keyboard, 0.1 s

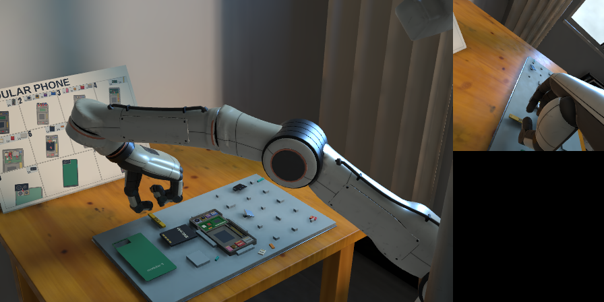R -163 708 1098, 0 100 0, 86 0 51, 2, tips 25 49 155, 27 84 157, 8 61 106, -14 57 94, -31 55 84. Camera 1511, 0 45 89, 100 0 0

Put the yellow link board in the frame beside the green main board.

> a2 f5 w4 x1
